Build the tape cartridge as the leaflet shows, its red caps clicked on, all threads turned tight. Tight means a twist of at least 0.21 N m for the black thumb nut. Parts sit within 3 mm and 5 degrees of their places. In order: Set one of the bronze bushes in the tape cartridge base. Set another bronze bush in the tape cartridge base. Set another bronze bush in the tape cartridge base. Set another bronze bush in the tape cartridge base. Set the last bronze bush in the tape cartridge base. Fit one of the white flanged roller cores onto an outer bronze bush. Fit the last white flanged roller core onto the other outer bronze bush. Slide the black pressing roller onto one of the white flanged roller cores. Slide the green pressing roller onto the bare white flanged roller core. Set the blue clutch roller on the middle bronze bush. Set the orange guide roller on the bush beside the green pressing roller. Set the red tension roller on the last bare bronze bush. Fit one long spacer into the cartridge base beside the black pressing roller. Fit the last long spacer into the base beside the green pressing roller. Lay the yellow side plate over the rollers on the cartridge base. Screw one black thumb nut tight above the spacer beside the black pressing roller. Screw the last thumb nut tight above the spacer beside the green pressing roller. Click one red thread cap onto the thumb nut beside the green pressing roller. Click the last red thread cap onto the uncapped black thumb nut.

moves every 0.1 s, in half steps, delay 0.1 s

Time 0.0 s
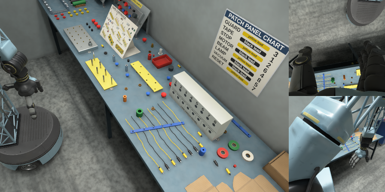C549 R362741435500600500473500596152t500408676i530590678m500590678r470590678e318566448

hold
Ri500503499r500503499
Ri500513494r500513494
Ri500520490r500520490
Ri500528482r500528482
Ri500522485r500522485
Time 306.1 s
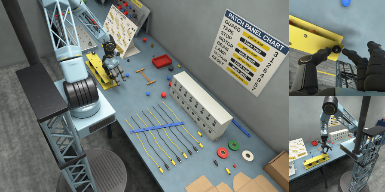C549 R454782536501600500583499445034t500469676i530603672m500527678r470602672e399615506

R500500500500404502500i500514490r500514489
R502500498500402502500i500511491r500511491
R502498500500398500500r500508494e554480495
R500498500500396500500i500503497
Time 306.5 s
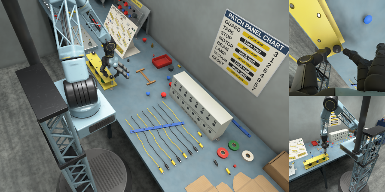C549 R454782536500600500599500511038t500468676i530621660m500529678r470620660e410610506

R498500500498392500500
R500500500498390502500
R502500500500388502500e560484495
R500498500500382502500
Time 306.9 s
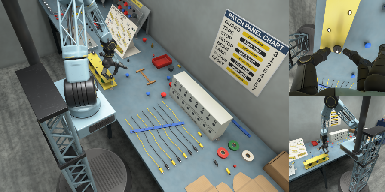C549 R454782536501600499563500578038t500468676i530624657m500529678r470625657e421606504

R500500498500378500500
R500500500500376500500
R502498500500376500500
R500498500500376502500
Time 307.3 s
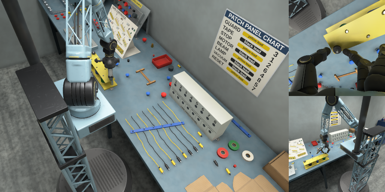C549 R454782536501600500492500600038t500468676i530624657m500529678r470625657e433604503

R500500498498376502500
R502500500500376500500e542498495
R502500500500376500500
R500500500500378500500
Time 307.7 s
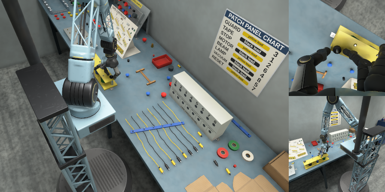C549 R454781536500600500417501556038t500468676i530624657m500529678r470625657e444603501

R500500500500378500500
R500504500500376500500
R500506498500376500500t500502500m500499500
R500510500500376500500t500505500m500495500e546510499
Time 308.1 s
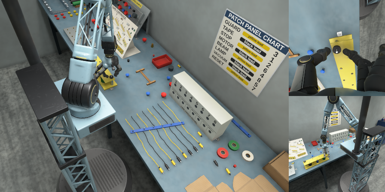C549 R454782536501600500409501460038t500468676i530624657m500529678r470624657e453603500

R502510500500384500500e544512501
R500506500500426500500t500505500m500495500e528508501
R500500500500472500500t500505500m500495500
Rt500505500m500495500
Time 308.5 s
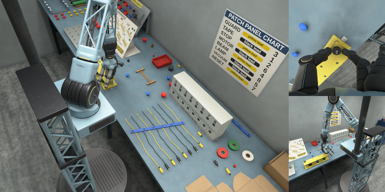C549 R454783536501600500459500409030t500472676i530624657m500525678r470624657e461605500

R500500498500510500500t500500499m500499500
R500500498500552500500t500504498i500499501m500495498
R500500498500596500500t500507497i500495504m500490496r500496504
R498500500500620500500t500510497i500493506m500486495r500491507e454496507
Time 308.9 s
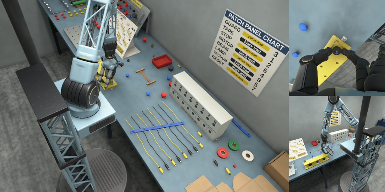C549 R454783536501600500452500413025t500474676i530624657m500523678r470624657e460605500

R500500500500626500500i500492506r500491507
R502500500500626500500i500492506r500492506
R502500500500626500500i500492506r500492506e454498507
R502500498500624500500i500492505r500492505
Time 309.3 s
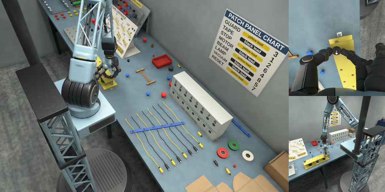C549 R454784536500600500402500482022t500476675i530616664m500521677r470615664e451604502

R500500498500624500500i500492505r500492505
R500500498500624500500i500492505r500492505
R500500498500624500500i500492505m500486495r500492505e448504507
R500500498500624500500i500492504r500492505
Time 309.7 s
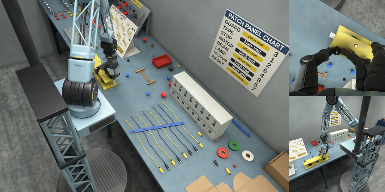C549 R454783536500600500425500566022t500476675i530607670m500522678r470606671e442604503

R502500498500624500500i500492504
R502500498500624500500i500493504r500497501
R502500498500624500500
R500502496500622498500e432514509
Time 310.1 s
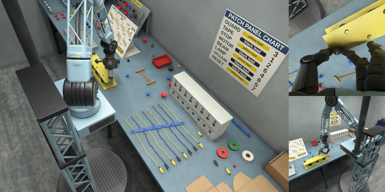C549 R454783536500600500494500600022t500476675i530599674m500522678r470599675e432605505

R502502496498620498500r500497501
R500500496500614500500
R502500496500610500500e438520507
R502502496500606500500
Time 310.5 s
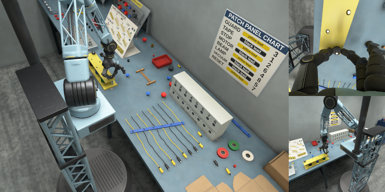C549 R454784537500600500579500561022t500476675i530595676m500522677r470596676e419608506

R500502496500602498500
R500502496500600498500e442524503
R500500496500598500500
R500502496500596500500
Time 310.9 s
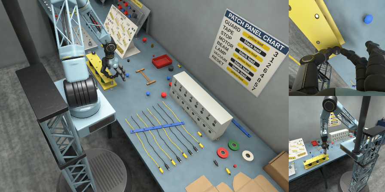C549 R454784537500600500600500500022t500476675i530595676m500521677r470595676e407613507

R500502496498594500500e448526505
R500500496498592500500
R498502498500592498500e452528503
R500502498500590498500
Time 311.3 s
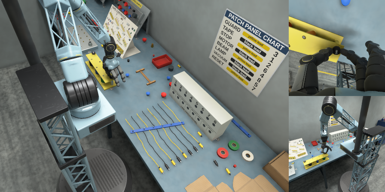C549 R454783536500600500571500430022t500475675i530595676m500521677r470595676e397618508

R500502498500590500500e460526503
R500502498500584500500
R500502498500554500500
hold
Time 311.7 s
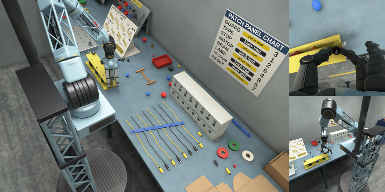C549 R454784536500600500515500401022t500475675i530595676m500521677r470595676e390622509

hold
hold
R500500498t500505499m500494498
R500498498498492500500t500501500m500499500
R500496498498462500500t500499500m500501500e508490498
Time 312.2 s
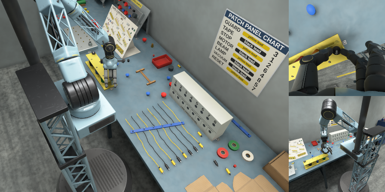C549 R454784536500600500506500400022t500475675i530595676m500521677r470595676e389623509

R500494498500428500500
R500492498500410500500t500499500m500501500e534474493
R502494498500406500500t500499500m500501500e534476493
R500494500500406500500t500495500i500502499m500505500r500502499
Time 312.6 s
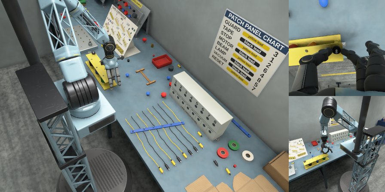C549 R454783536500600500546500411025t500473676i530595676m500522677r470595676e393619508

R500496500498406500500i500515491m500506500r500515492
R500496500498406500500i500517491m500506500r500517491e544476497
R500500500500404502500i500517490r500516490e546478499
R500500500500404502500i500516489r500516489
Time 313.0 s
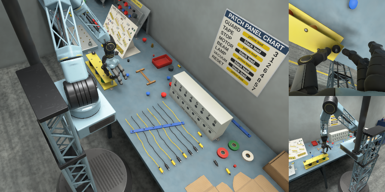C549 R454782536501600500588499452033t500470676i530602673m500526677r470602673e401614506

R502500498500402500500r500513490
R500498500500400500500i500509492r500510492
R500498500500398502500i500505495
R500500500500396502500r500504497e554482495
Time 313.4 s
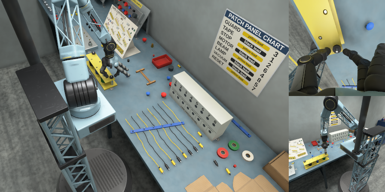C549 R454782536501600500596499529037t500468676i530621660m500529678r470622660e412609505

R502500500500392500500i500505496
R498500498500388500500r500502498
R500498500498384500500r500501499
R502498498498380500500
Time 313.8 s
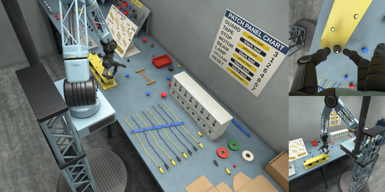C549 R454782536501600500548499588037t500468676i530621660m500529678r470624657e424606504

R500498500500376500500
R500500500500376502500
R502500500500376502500
R500500500498376500500e546496495
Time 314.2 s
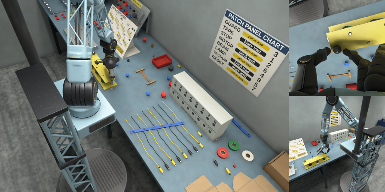C549 R454782536501600500462500592037t500468676i530623658m500529678r470625657e436604502

R500500500500376500500e540498495
R500500500500376500500
R502500500500376502500
R500500500500376500500
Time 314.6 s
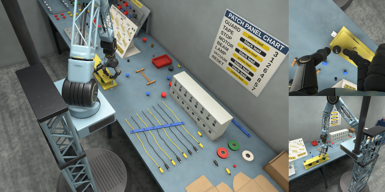C549 R454782536501600500408501538037t500468676i530623658m500529678r470625657e445603501

R500502500500376500500
R498506498500376500500t500501500e542506501
R500510500500376500500t500505500m500496501
R500510500500382500500
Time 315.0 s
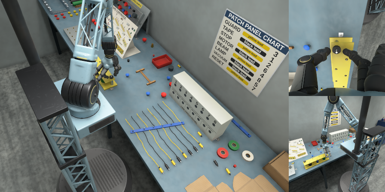C549 R454782536501600500413501451037t500468676i530623658m500529678r470625657e455604500

R500506500500422500500t500505500m500496500
R500500500500468500500t500505500m500494500
Rt500505500m500494500
R500500500500508500500t500500499
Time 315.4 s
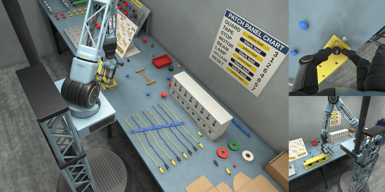C549 R454784536501600500464500407029t500473676i530623658m500525678r470625657e461605500

R502500498500548500500t500502499i500501499m500497499
R500500498500592500500t500506498i500499501m500492497r500496504
R498500500500618500500t500510497i500495504m500487494r500493506e452498507
R500502500500626500500t500510497i500491507m500487495r500493506
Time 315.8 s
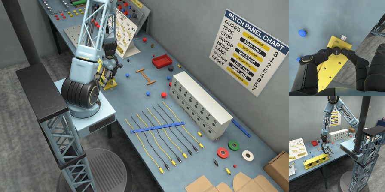C549 R454784536501600500445500416025t500474676i530623659m500523679r470625657e458605501

R500500500500626500500t500510497i500491507m500487495r500492506
R500500500500624500500i500492506r500492506
R500500500500624500500i500492505r500492506e454500507
R502500498500624500500i500492505r500492505
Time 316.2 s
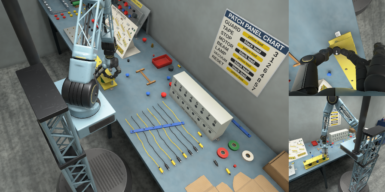C549 R454784536500600500400500491022t500476675i530614665m500521677r470616664e449604502

R502500498500624500500i500492505m500486495r500492505
R500502498500624500500i500492505r500492505
R500502498500624500500i500493504r500492505
R500500498500624500500e442508507
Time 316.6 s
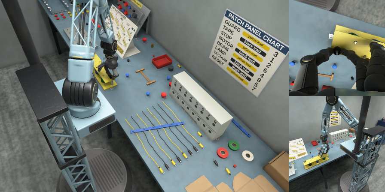C549 R454784536500600500439500579022t500477675i530604672m500522678r470606671e440605504

R502500498500624500500
R502500498500618498500i500498501
R502502498500578498500
R502502498500532500500
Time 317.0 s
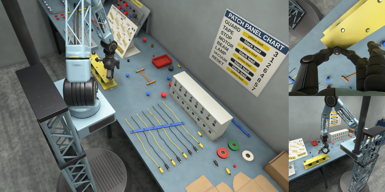C549 R454784536500600500523500597022t500477675i530600674m500522678r470600675e429606505

hold
hold
R502498498t500506498i500499500m500488496
R502498498500490498500t500502500m500495499
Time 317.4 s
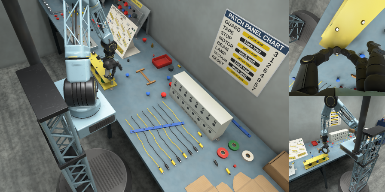C549 R454784536500600500538500593022t500477675i530599675m500522678r470600675e427607506

R502496498500450500500t500499500i500501500m500501500
R502492498498406500500i500501500
R504490498498382500500t500499500
R502494500500378500500t500499500m500500499
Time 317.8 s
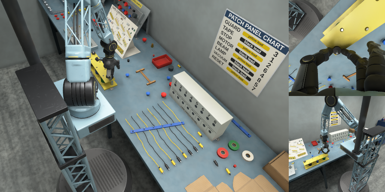C549 R454783536500600500506500600025t500476676i530599675m500524678r470600675e431605504

R500500502500378500500t500497500m500502500e550494495
R502506502500380500500t500501500i500526482m500499500r500525482
R500510502500382500500t500504500m500497500
R500510500500390502500t500504500m500496500e542506503
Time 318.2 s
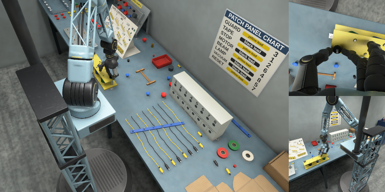C549 R454783537501600500427501568027t500474676i530603673m500525678r470604673e441604503

R502506500500430502500t500502500m500496499e526504502
R500502500500472500500t500508497i500499500m500485495r500497502
Rt500515494i500495504m500475490r500493506
Rt500517493i500491507m500472488r500492506
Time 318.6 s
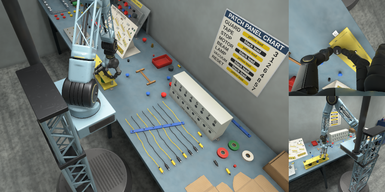C549 R454784537500600500402500522023t500476676i530623659m500524678r470623658e446605503

Rt500518493i500493506m500472488r500492506
R502500498500508500500i500495504r500492506
R502500498500548500500i500497502r500492505
R500500498500590500500r500492505
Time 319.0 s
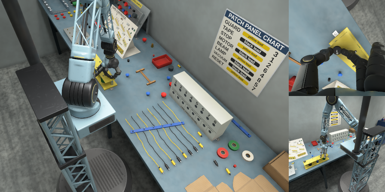C549 R454784537501600500403501524021t500478675i530611668m500522677r470614665e446605503

R500500500500612500500i500498501r500492505
R500502500500618500500r500492505
R500502500500618500500r500492505
R500502500500614500500i500503498r500492504
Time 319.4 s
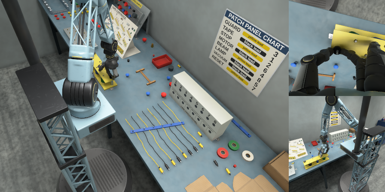C549 R454784537500600500434500575021t500478675i530605672m500522677r470606671e439605505

R500502502500602500500
R500502502500588500500e454508505
R500502502500572498500r500497501
R500502502500556498500
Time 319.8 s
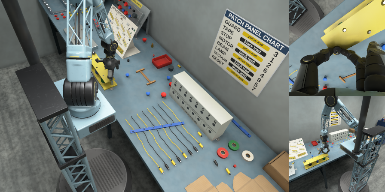C549 R454784536500600499506501600021t500477675i530604673m500522677r470597675e431607506

R500502502502534498500
hold
hold
R502502502500518500500
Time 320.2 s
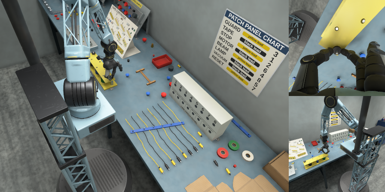C549 R454784536501600500539500592021t500477675i530604673m500522677r470595676e426607506

R502502502500536500500
R502502502500544500500
R500502502500546500500
R502502502500546500500
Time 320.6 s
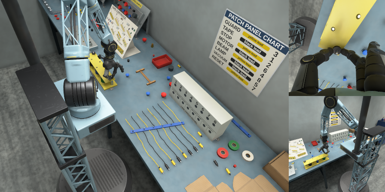C549 R454784536500600500556500583021t500477675i530604673m500522677r470595676e424608506

R502502502500544500500
R502502500500530498500
hold
hold
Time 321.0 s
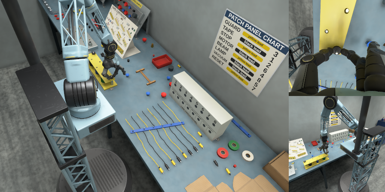C549 R454784536500600499577501564022t500476675i530604673m500522677r470595676e420609507

hold
R500502504502516500500e488504504
R500502504502532500500
R500502504500538500500
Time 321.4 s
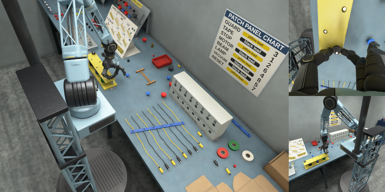C549 R455784536500600500582500557021t500476675i530604673m500521677r470595676e418609507

R498502508500538500500
R498502510502540498500
R498502510502538498500
R500502510500524500500
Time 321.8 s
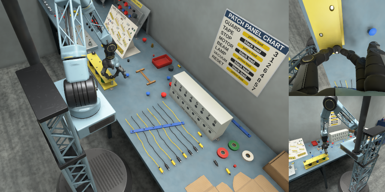C549 R454784536500600500594500533021t500476675i530604673m500521677r470595676e414611507

R500502508500508500500
hold
hold
R502500506t500510497i500502499m500487496
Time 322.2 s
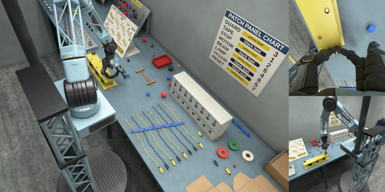C549 R454784536500600500597500526021t500476675i530604673m500521677r470595676e412611508

R502498504t500499500i500501500m500499500
R500498504m500501500
R500498504500492500500
R500498502500456500500t500500499m500501499
R502496500500418500500t500499500i500502499r500502499e538484493
